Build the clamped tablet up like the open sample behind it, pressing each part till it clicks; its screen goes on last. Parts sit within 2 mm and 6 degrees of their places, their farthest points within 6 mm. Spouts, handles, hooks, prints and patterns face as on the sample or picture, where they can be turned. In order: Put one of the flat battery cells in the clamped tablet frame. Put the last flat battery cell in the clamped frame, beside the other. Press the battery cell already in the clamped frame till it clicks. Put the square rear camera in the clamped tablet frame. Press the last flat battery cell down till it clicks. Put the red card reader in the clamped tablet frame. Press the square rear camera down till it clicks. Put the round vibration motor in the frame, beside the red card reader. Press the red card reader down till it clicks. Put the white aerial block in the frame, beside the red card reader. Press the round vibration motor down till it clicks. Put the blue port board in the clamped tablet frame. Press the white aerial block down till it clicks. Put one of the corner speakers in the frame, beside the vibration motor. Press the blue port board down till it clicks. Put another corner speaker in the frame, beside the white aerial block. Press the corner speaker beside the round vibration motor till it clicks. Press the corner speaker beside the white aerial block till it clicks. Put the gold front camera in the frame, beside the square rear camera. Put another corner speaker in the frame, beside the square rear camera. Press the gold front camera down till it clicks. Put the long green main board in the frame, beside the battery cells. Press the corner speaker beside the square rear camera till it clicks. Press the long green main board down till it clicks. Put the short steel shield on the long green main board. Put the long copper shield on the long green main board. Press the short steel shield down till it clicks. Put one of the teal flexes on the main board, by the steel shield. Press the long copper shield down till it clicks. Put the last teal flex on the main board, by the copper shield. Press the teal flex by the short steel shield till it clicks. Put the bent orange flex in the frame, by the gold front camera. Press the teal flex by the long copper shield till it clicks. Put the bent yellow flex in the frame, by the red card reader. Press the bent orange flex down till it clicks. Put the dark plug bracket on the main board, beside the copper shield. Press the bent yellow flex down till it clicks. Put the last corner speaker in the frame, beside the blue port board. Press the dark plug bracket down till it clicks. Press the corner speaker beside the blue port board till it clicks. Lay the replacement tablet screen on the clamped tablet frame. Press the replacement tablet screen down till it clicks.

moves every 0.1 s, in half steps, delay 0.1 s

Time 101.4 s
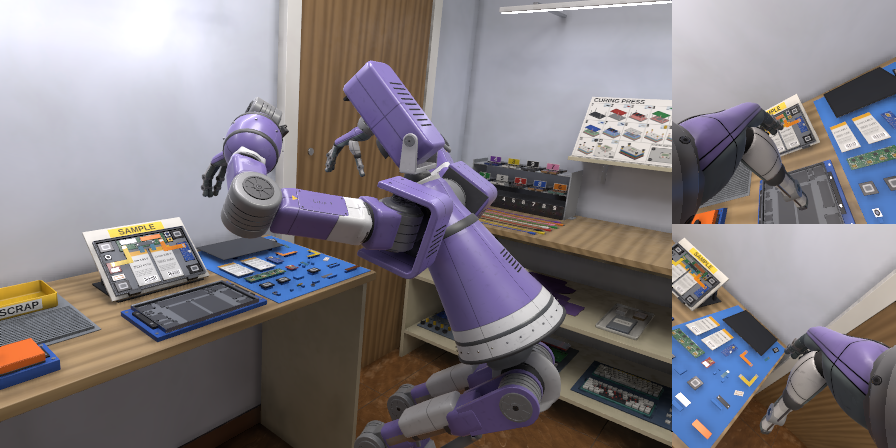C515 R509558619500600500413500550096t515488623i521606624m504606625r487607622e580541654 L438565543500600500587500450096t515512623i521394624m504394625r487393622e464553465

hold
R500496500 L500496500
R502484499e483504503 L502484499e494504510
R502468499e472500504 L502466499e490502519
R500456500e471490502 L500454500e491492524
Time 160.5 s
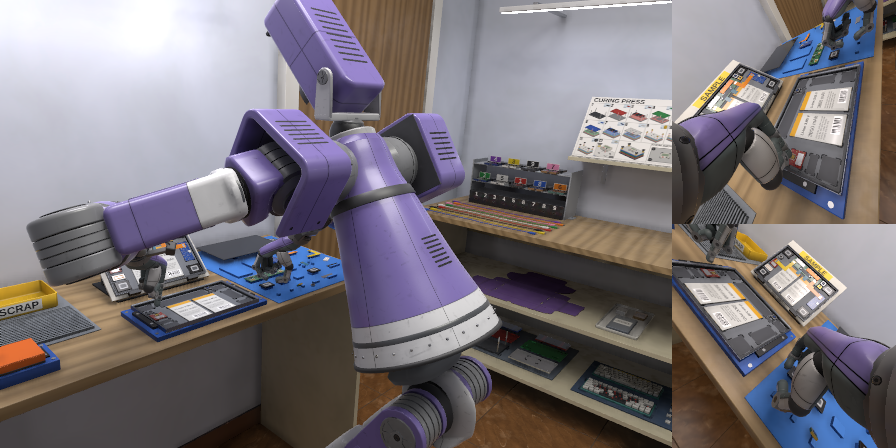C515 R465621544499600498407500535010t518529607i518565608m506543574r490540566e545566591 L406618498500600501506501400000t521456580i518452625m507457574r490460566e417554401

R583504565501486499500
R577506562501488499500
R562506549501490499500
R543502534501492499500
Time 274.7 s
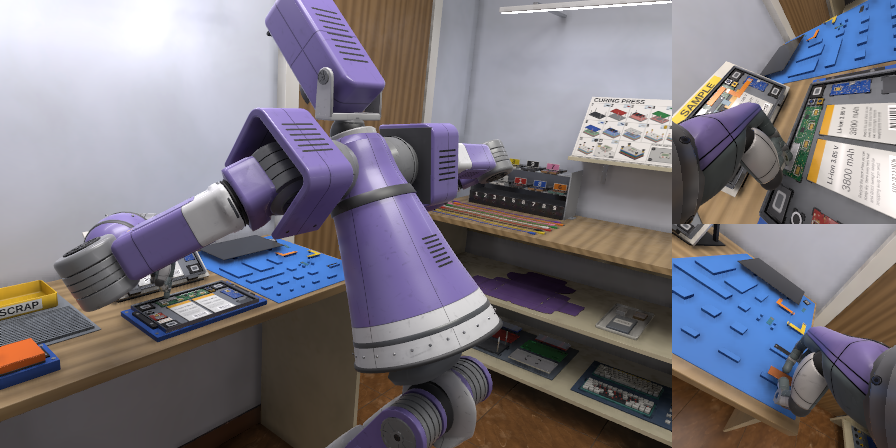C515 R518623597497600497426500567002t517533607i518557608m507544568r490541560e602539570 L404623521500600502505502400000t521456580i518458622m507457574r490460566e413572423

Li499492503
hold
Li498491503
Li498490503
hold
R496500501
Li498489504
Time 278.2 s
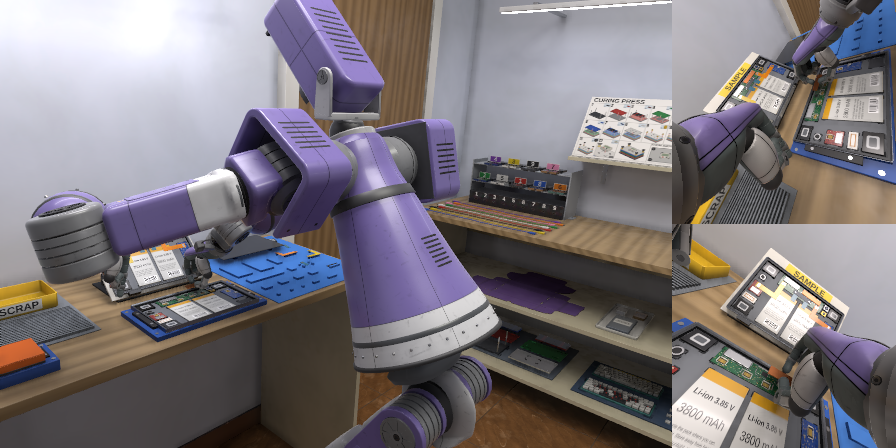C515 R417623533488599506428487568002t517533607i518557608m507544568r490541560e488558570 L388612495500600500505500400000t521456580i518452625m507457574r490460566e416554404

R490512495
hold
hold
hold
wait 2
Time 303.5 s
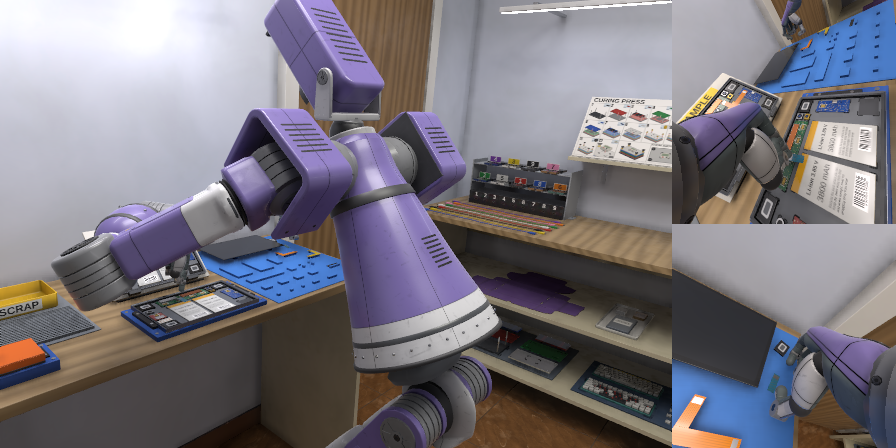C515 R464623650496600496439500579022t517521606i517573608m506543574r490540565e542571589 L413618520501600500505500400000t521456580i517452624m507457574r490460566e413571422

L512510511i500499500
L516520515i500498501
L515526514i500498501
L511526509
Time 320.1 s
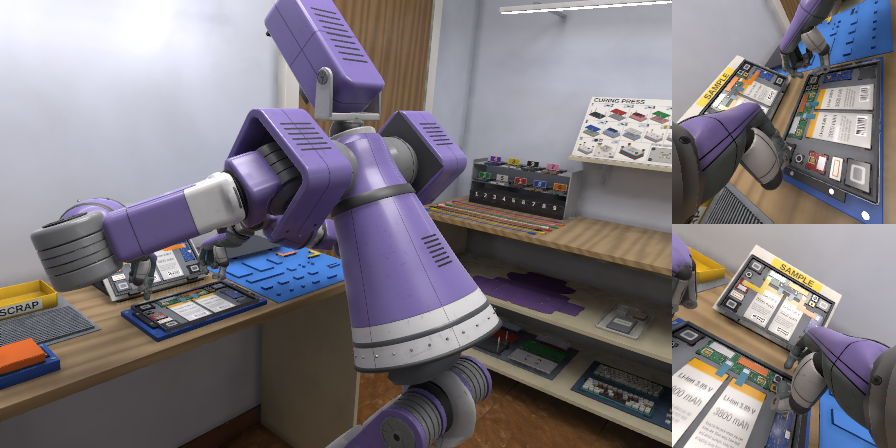C515 R428618542488599492425497567011t517528607i518565608m506543574r490540566e513594563 L401617505501600498505498400000t521456580i518453624m507457574r490460566e414559408

R560500597502500496500t500499499i501498499e582480553 L561502577
R561502601t500500499i501497499m500500498r500500498e582474550 L560502573
R557502602i500499500m500500501r500500501e583470544 L553502565
R554504602502502496500t500502499i500499499m500500499r500500499e577468538 L541502549501500501500
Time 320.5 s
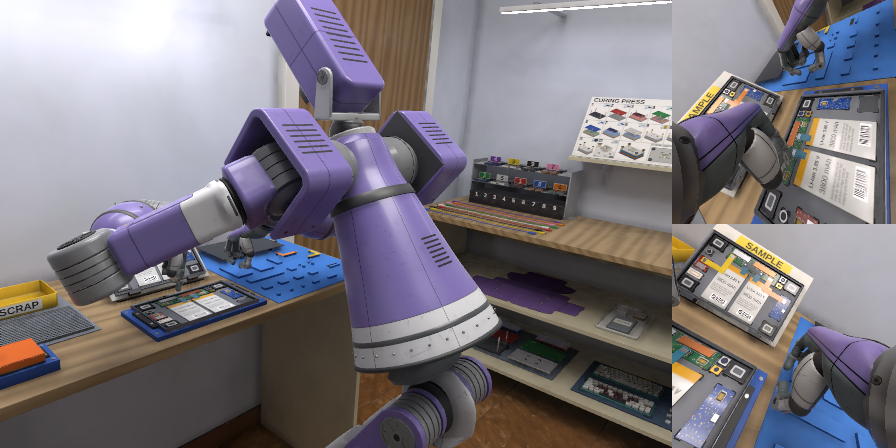C515 R440618562490599492425498567009t517528606i518562607m507543573r490540565e530590575 L413617520501600499505499400000t521456580i518453624m507457574r490460566e412569420

R551502602t500501500i499502500m500500502r500500501e570464534 L528500534
R547504603502500496500t500501501e566462529 L513502515
R547506606e561462523 L504502504
R545506607503500497500e556462520
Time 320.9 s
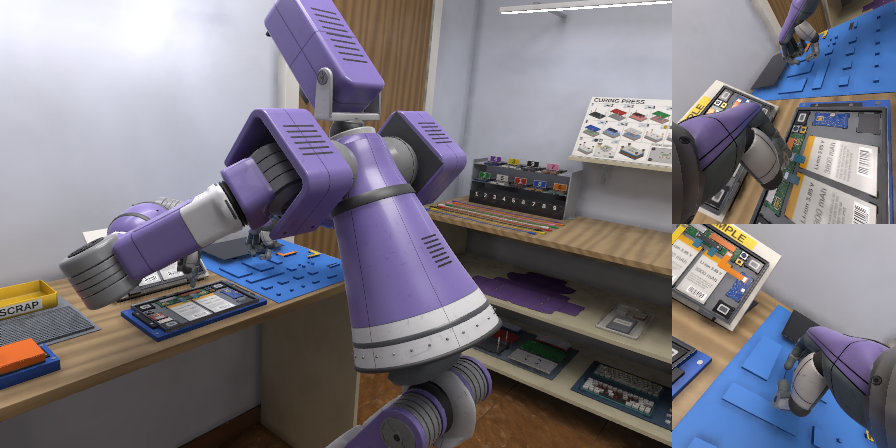C515 R451619584493600493425499567008t517530606i518564607m507543574r490540566e545583582 L418617526500600500505500400000t521456580i518453624m507457574r490460566e412574428

R545508604
R545504607503502497500 L500500500
R544504603
R544504603502500496500
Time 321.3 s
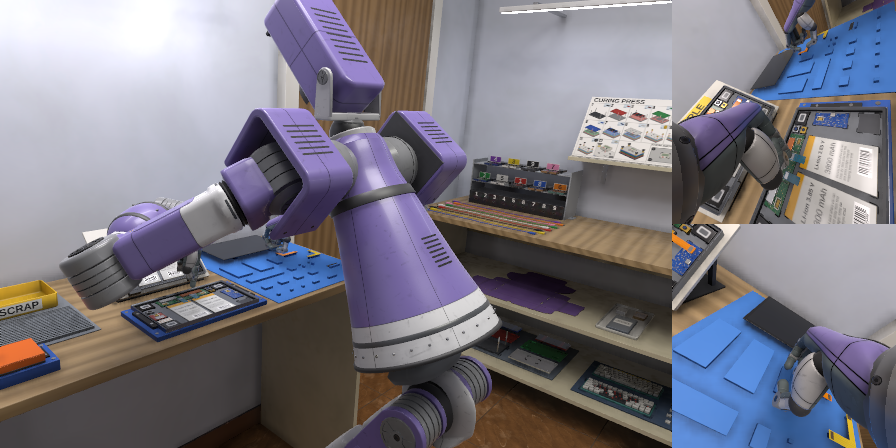C515 R460620606495600495426499567008t517530607i518564608m507543575r490540566e556575585 L418617526500600500505500400000t521456580i518453624m507457574r490460566e412574428

R540506596
R531504574
R523502552501502499500
R511502528
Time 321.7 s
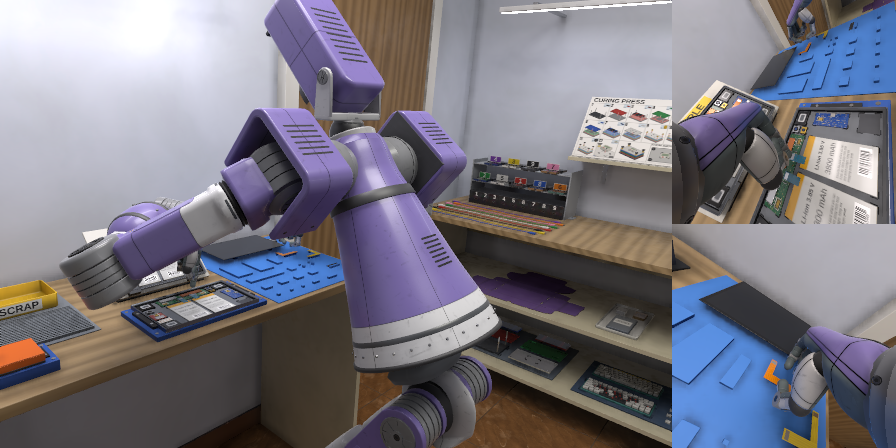C515 R468621623496600495426500567008t517530607i518564608m507543575r490540566e560571587 L418617526500600500505500400000t521456580i518453624m507457574r490460566e412574428

hold
hold
hold
hold
hold
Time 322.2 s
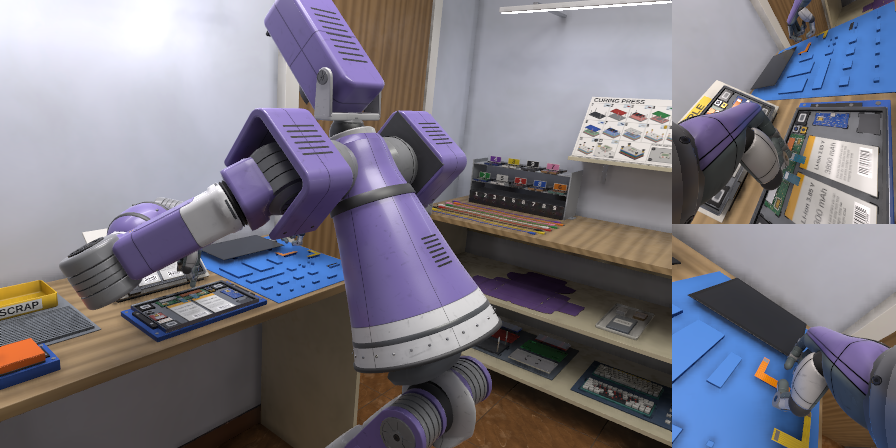C515 R469622625497600496426500567008t517530607i518564608m507543575r490540566e560570587 L418617526500600500505500400000t521456580i518453624m507457574r490460566e412574428

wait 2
R499510499 L500506500
R500520497 L501514499
R500528497 L501520499501500499500
R499530499501500501500 L501522499
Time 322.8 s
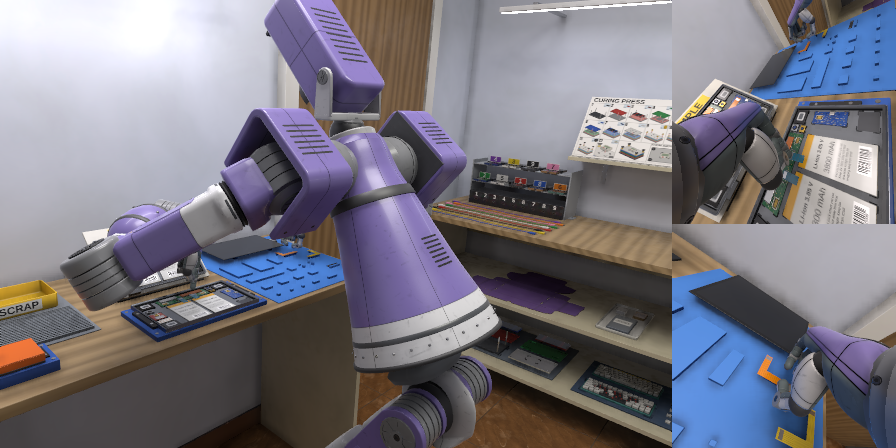C515 R469624625497600496426501567008t517530607i518564608m507543575r490540566e559571587 L418619526500600500505500400000t521456580i518453624m507457574r490460566e412574428

R499530499 L500518500
R499522499 L500514500
hold
R500504500
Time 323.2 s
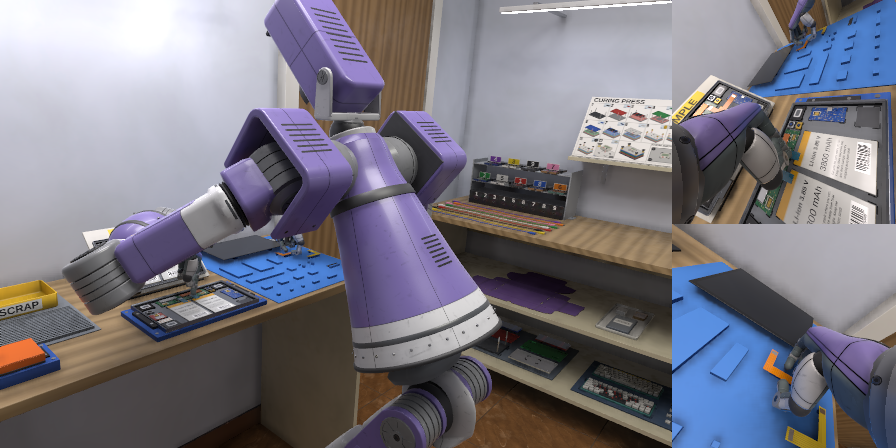C515 R468629625496600496426500567008t517530607i518564608m507543575r490540566e559574586 L418623526501600500505500400000t521456580i518453624m507457574r490460566e413576427

hold
Rt500505500i500495500
hold
hold
Ri500495500
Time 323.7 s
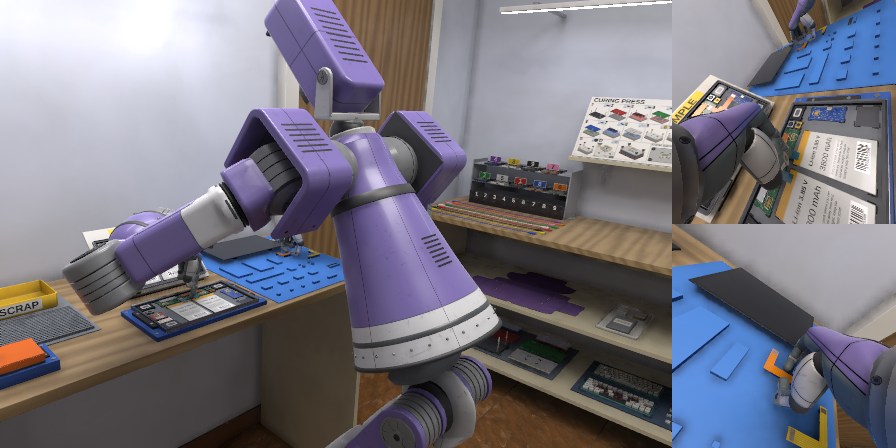C515 R468630625496600496426500567002t517534607i518560608m507543575r490540566e559574586 L418623526501600500505500400000t521456580i518453624m507457574r490460566e413576427

Rt500501500
Rt500501500i500495500
Rt500499499i500499499m500500499
Rt500500498i500499498m500500497r500500498
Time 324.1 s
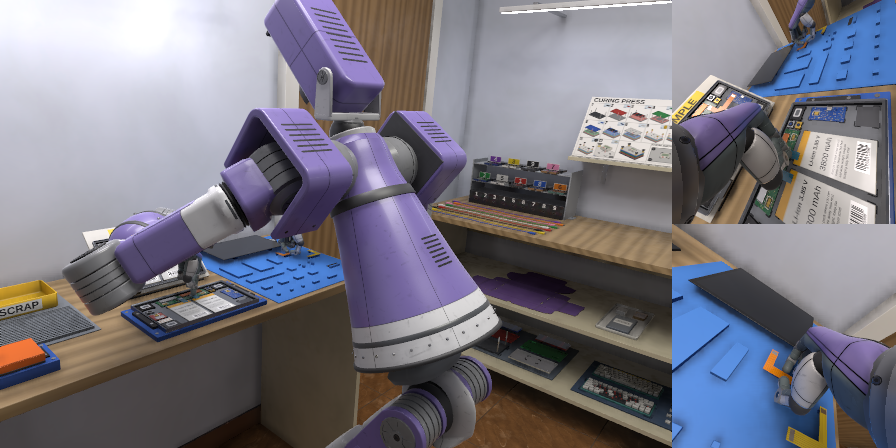C515 R468629625496600496426500567000t517535607i518557608m507543575r490540566e559574586 L418623526501600500505500400000t521456580i518453624m507457574r490460566e413576427

R500498500t501501499i501497499r500500497 L500502500
R500494500t500503499i500498500m500500497 L500508500
R500488500m500500497r500500497 L500512500
R500486500t500503499r500501498 L500516500i499499500
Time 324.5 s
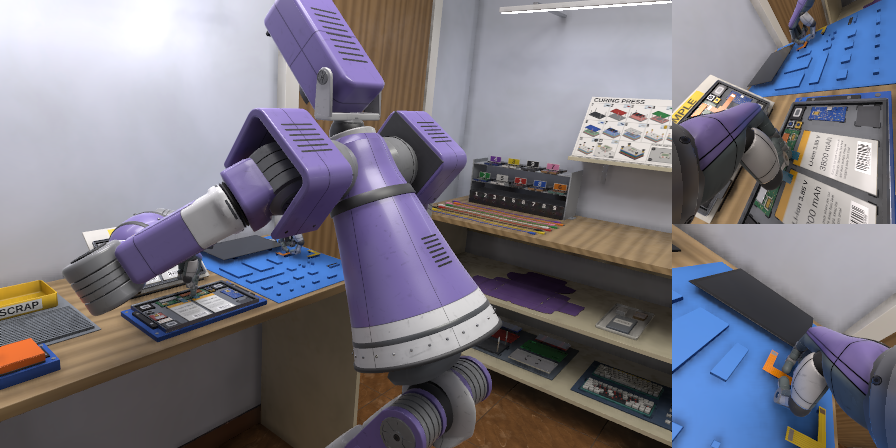C515 R468629625496600496426500567000t517534606i519556608m507543571r490540563e559574586 L418623526501600501505501400000t521456580i518453624m507457574r490460566e413576427

R499482501m500501498 L501522499
R499482501t501502499e503486506 L500526497
R499482501 L500528494i499494502
R499486501 L500530494i498493503
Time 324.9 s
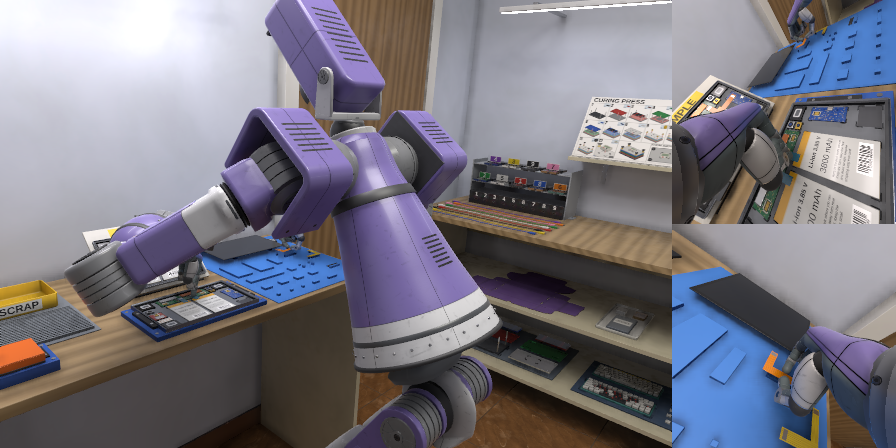C515 R468625625496600496426500567000t517535606i518556608m507544569r490541561e559572587 L418624527500600502505502400000t521457581i518457623m507457574r490460566e414576428

R499492499 L500532494i498492503
R499496501 L500532492
Li498492503
hold
Li498491503
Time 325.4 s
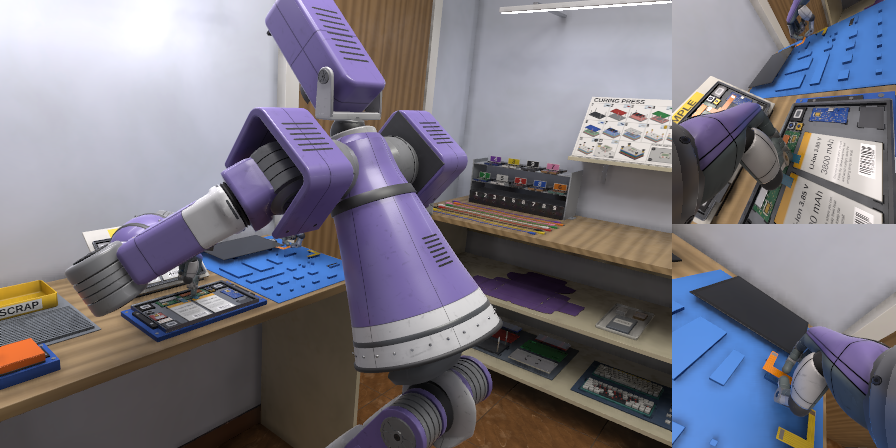C515 R469624625496600496426500567000t518535606i518556608m507544569r490541561e560571587 L418624528500600503505503400000t521456580i518458622m507457574r490460566e414577428

Li498489504
Li498488504
R496500501
Li497487504
R497500503 Li497486504
Li497485504
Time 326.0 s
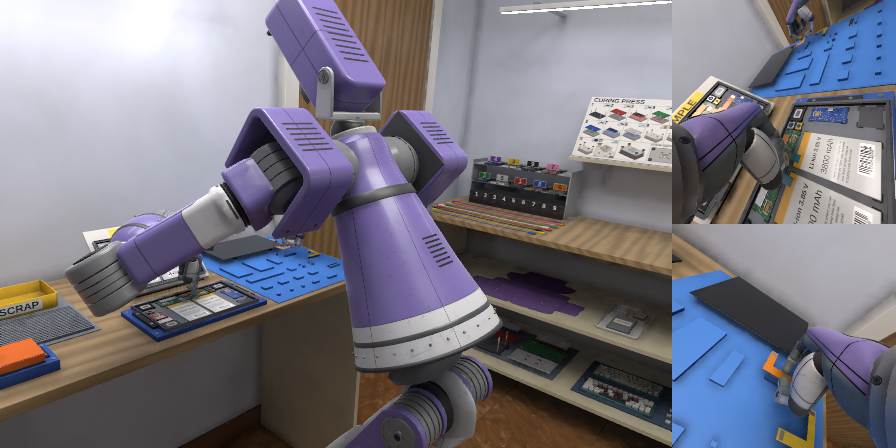C515 R468623625496600496426500567000t518535606i518556608m507544569r490541561e559571587 L418624527500600502505502400000t521456580i518457623m507457574r490460566e414577428

Li497484505
R496500498 L500530492i497485504
R491500484i501498498r500500499 L501522489492498500500i497484504
R482500465499498501500 L497512481i497482505
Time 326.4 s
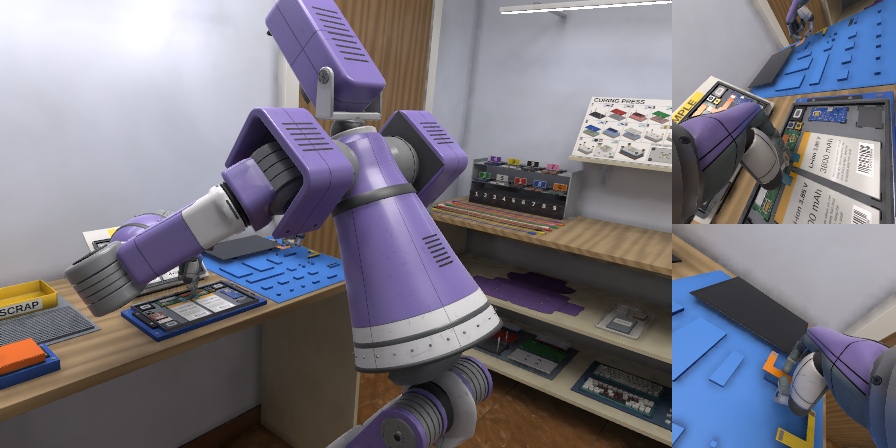C515 R468623625496600496426500567000t518535606i518556608m507544569r490541561e559571587 L418623527500600502505502400000t521456580i518456623m507457574r490460566e414576428

R474498440 L482492465i496480505
R466496420500498503500 L460474447496500501500i497481504
R460496404 L446470433i499497500
R460496396498500504500 L440476424i502513497
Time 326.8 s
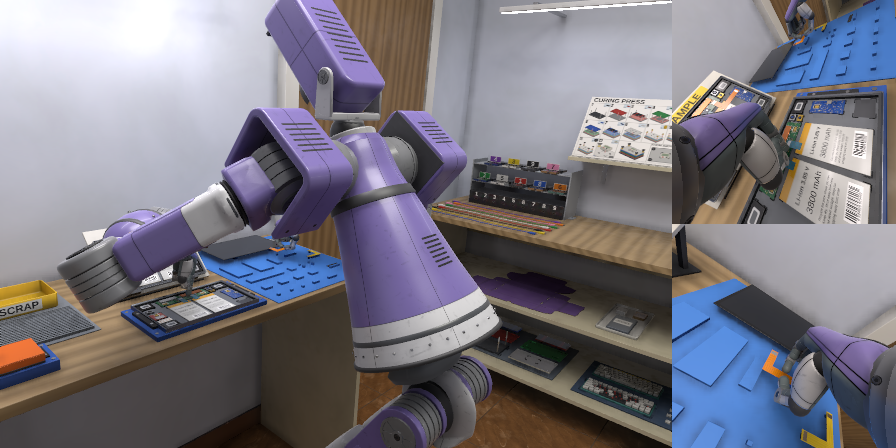C515 R464623616495600496426499567000t518535606i519556607m507544569r490541560e559573586 L416622522501600499506499400000t521456580i515438628m507457574r490460566e413572423

R460496396498498504500 L443486425i502516497
R456496391e462532488 L444486429i502514497
R458496396499498501500e454532488 L458490447i501506499
R456496394498498504500e449536482 L469494463
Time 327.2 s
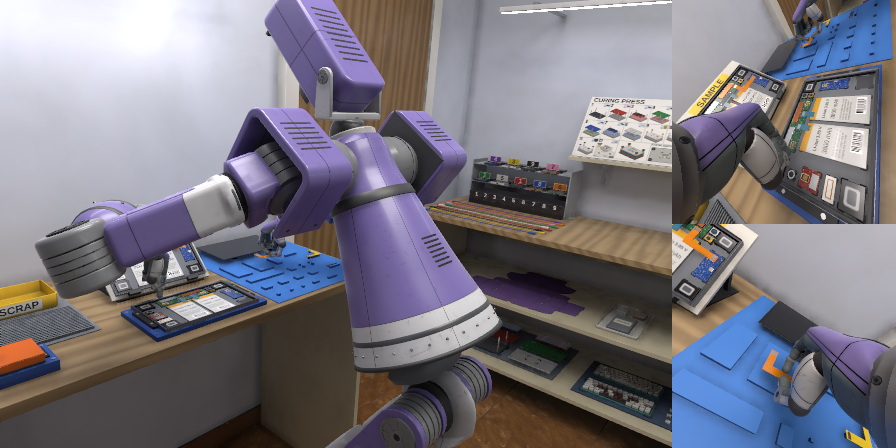C515 R455622592492600495425497566000t518535606i519556607m507544569r490541560e553580583 L403617506500600498506498400000t521456580i517450625m507457574r490460566e414561409

R458496393e445538474 L484498479
R458496396498498504500
R458498393
R458502393499498501500
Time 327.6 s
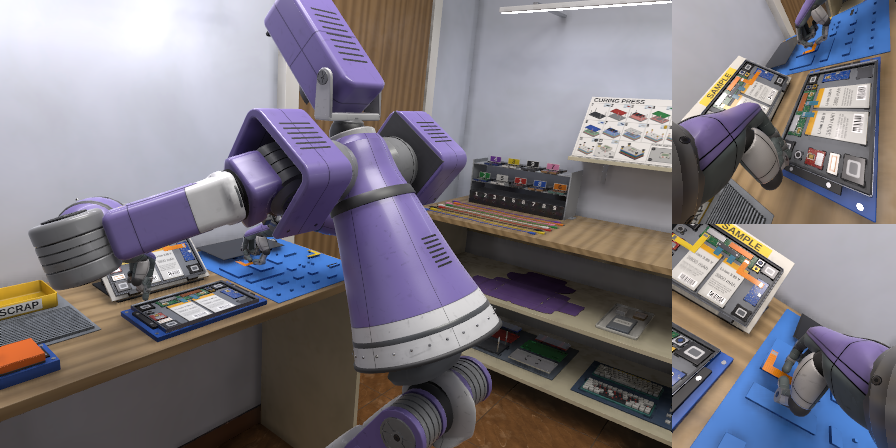C515 R446620571490599495424496565000t518535606i519556607m507544569r490541560e542587579 L399616500500600498506498400000t521456580i517452625m507457574r490460566e415557406

R459500394500498503500
R459502397498498504500e435528454
R461510403498498504500e440524454
R466518417e451520455
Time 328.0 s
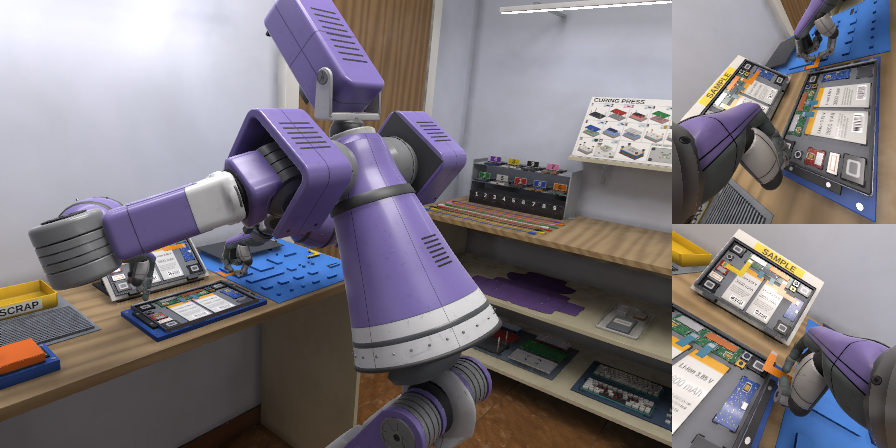C515 R437621548488599494424495565000t518535606i519556607m507544569r490541560e527595569 L399616500500600498506498400000t521456580i517452625m507457574r490460566e415557406

R478526439e469518463
R486528464
R495520486
R499508496
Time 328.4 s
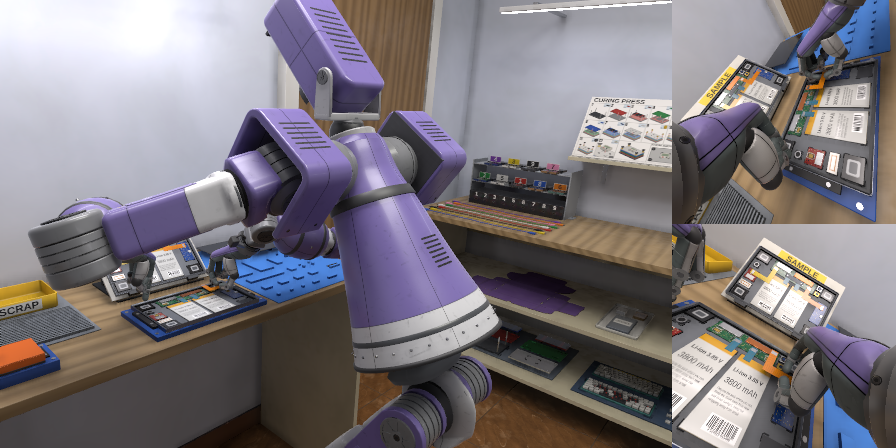C515 R432625535487599493424494564000t518535606i519556607m507544569r490541560e520598561 L399616500500600498506498400000t521456580i517452625m507457574r490460566e415557406

hold
R500502500
L500500500
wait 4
R503500500
hold
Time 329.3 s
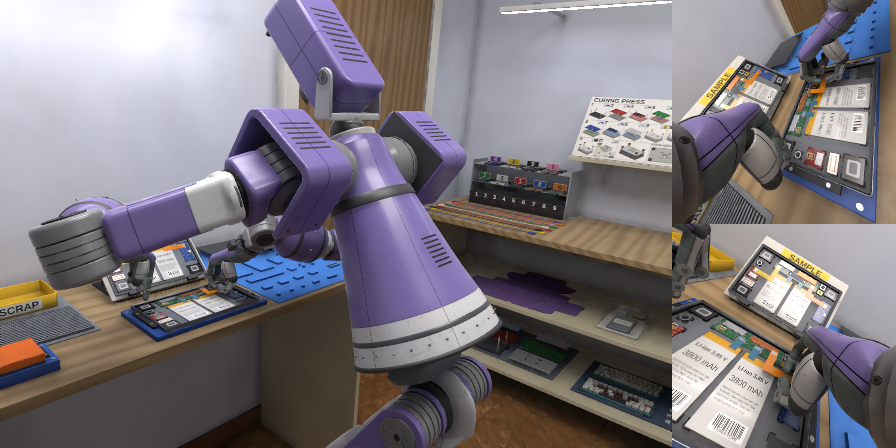C515 R432626535487599493423494564000t518535606i519556607m507544569r490541560e520599561 L399616501500600498506498400000t521456580i517452625m507457574r490460566e415557406

hold
hold
R500504500497502494500
R500508500495506488500
R500508500495506488500
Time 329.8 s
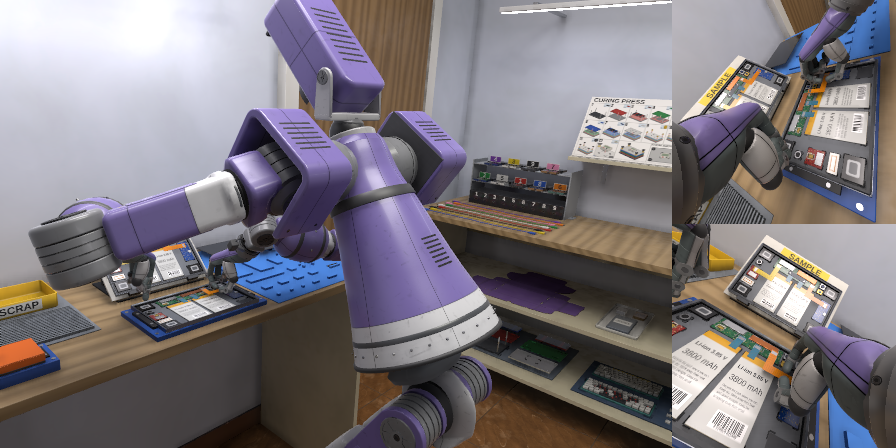C515 R432626535488599493424496565000t518535606i519556607m507544569r490541560e520599561 L399616501500600498506498400000t521456580i517452625m507457574r490460566e415557406

R500506500496502493500
R500504500
R500504500t500501500i500498500
Ri500499500
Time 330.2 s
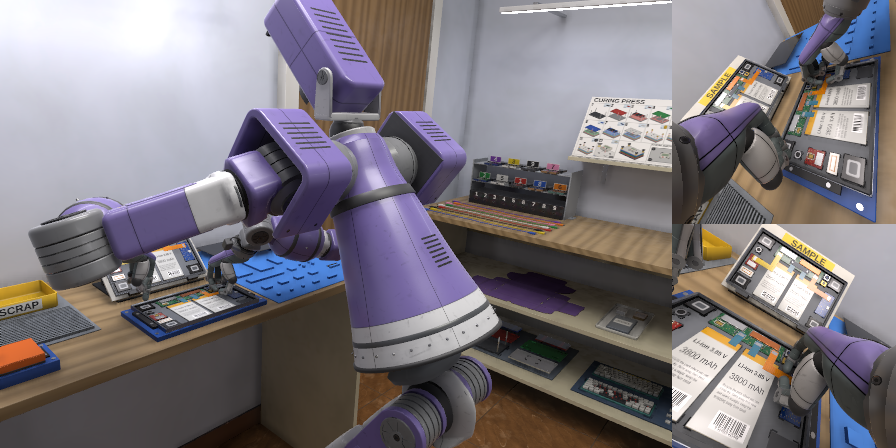C515 R432628535494599490425502566000t518535606i519556607m507544569r490541560e518599560 L399616501500600498506498400000t521456580i517452625m507457574r490460566e415557406

R500502500t500499500i500501500
Ri500502500
Rt500497500i500503500
Rt500497500i500503500
Ri500503500
hold
Ri499502500
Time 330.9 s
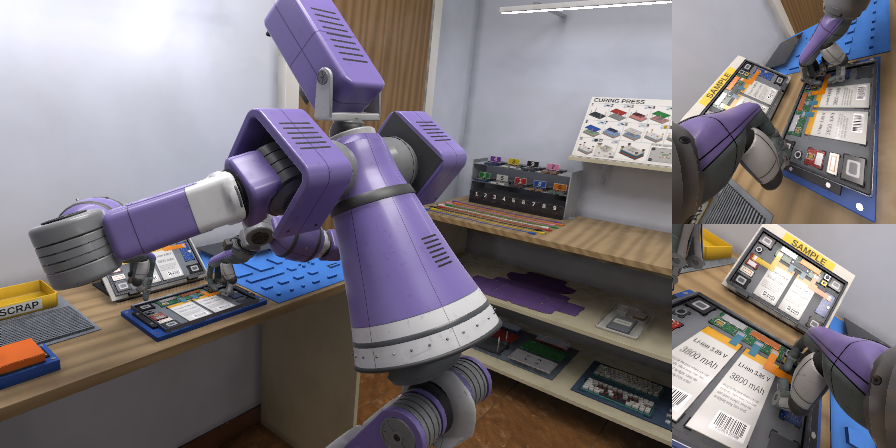C515 R432628535494599490425502566005t518531606i519560607m507544569r490541560e518599560 L399616501500600498506498400000t521456580i517452625m507457574r490460566e415557406

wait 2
R501480501i500501501 L513500515
R505462509t500498500i500504501m500500501r500500501 L529502533
R519454534m500500503r500499503 L552502555
R536458561501502499500m500499504r500499504e533478546 L568502570
